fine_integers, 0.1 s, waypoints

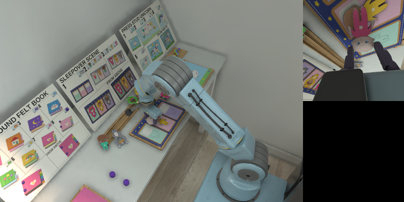R 532 -100 820, -2 0 -100, -96 27 2, 46. Camera 112 568 1751, 35 -60 -72, -87 -50 -1
53213,-10049,82009,18867,-24971,-235,4558

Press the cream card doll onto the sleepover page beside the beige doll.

52366,-9386,81609,10791,-29743,-51,3931
